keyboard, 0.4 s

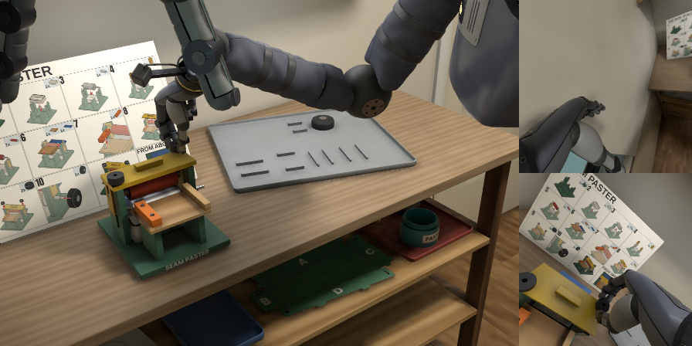R -166 466 965, 0 100 -1, -58 1 82, 19, tips 15 29 124, 23 63 125, 6 64 125, -10 42 57, -22 42 51. L -82 105 286, 0 100 0, 99 0 -12, 96, tips 15 12 123, 21 -106 124, 4 -106 125, -13 -107 122, -28 -104 102. Base. Camera 619, -2 48 88, 100 4 0

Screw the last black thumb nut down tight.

R> r1 e11 x15 ring -1 2 -2
